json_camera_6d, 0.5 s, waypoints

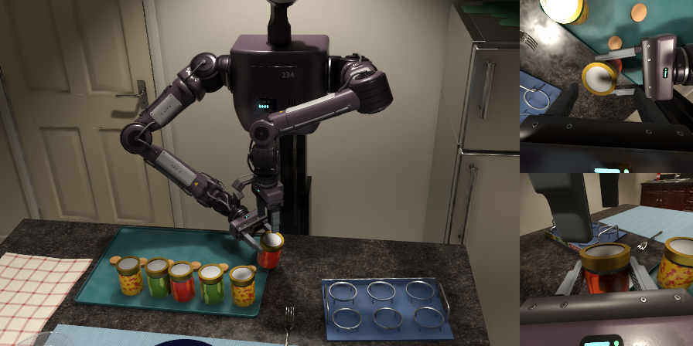R 27 206 1656, 65 53 -55, -75 35 -55, 62. L 24 134 1617, 5 87 50, -41 -44 80, 82. Base. Camera 1101, -4 -87 -49
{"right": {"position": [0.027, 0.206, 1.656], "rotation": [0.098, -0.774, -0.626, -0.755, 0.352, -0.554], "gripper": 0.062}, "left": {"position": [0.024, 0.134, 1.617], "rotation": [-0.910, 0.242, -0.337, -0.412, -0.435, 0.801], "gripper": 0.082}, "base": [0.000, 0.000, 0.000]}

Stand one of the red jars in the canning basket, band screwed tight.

{"right": {"position": [0.026, 0.205, 1.656], "rotation": [0.095, -0.775, -0.624, -0.755, 0.353, -0.553], "gripper": 0.050}, "left": {"position": [0.032, 0.164, 1.622], "rotation": [-0.910, 0.196, -0.366, -0.408, -0.585, 0.701], "gripper": 0.082}, "base": [0.000, 0.000, 0.000]}
